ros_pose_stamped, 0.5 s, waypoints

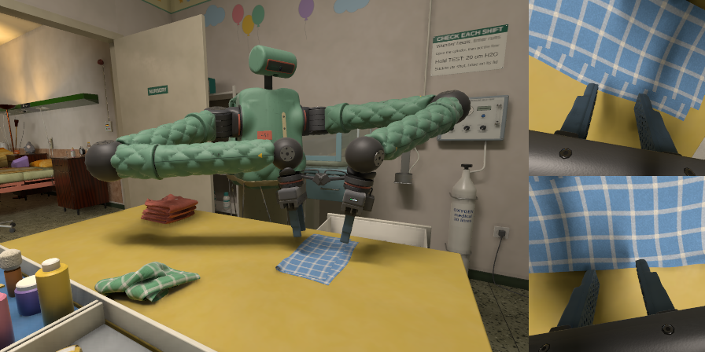R 668 -64 883, 11 13 -99, 84 -55 2, 41. L 734 38 883, -8 -16 -98, -84 54 -1, 41. Base. Camera 1330 -298 1143, -97 20 -16, 21 98 -2
right_pose: {position: {x: 0.6677, y: -0.0636, z: 0.8830}, orientation: {x: -0.876, y: -0.475, z: -0.079, w: 0.034}}
right_gripper: {position: 0.0406}
left_pose: {position: {x: 0.7341, y: 0.0384, z: 0.8828}, orientation: {x: 0.474, y: -0.876, z: 0.049, w: 0.075}}
left_gripper: {position: 0.0406}
base: {forward: 0.0000, left: 0.0000, turn_left: 0.000}

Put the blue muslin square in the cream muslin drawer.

right_pose: {position: {x: 0.6665, y: -0.0519, z: 0.8775}, orientation: {x: -0.910, y: -0.407, z: -0.079, w: 0.035}}
left_pose: {position: {x: 0.7421, y: 0.0320, z: 0.8762}, orientation: {x: 0.405, y: -0.910, z: 0.035, w: 0.084}}
base: {forward: 0.0001, left: 0.0000, turn_left: 0.000}
